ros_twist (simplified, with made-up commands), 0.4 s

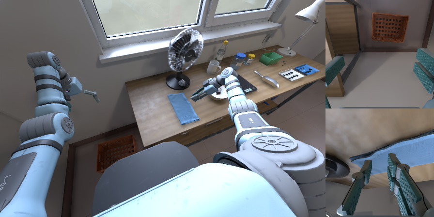R 476 -418 73, 30 50 -81, -85 53 1, 30. L 553 212 184, 0 0 -100, 0 100 0, 120. Camera 89 -28 616, 55 -22 -80, -37 -93 0

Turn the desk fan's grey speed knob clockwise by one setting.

right_twist: {linear: {x: 0.000, y: 0.000, z: 0.000}, angular: {x: 0.00, y: 0.00, z: 0.00}}
right_gripper: {position: 0.030}
left_twist: {linear: {x: 0.001, y: -0.001, z: -0.079}, angular: {x: 0.00, y: 0.00, z: 0.00}}
left_gripper: {position: 0.120}
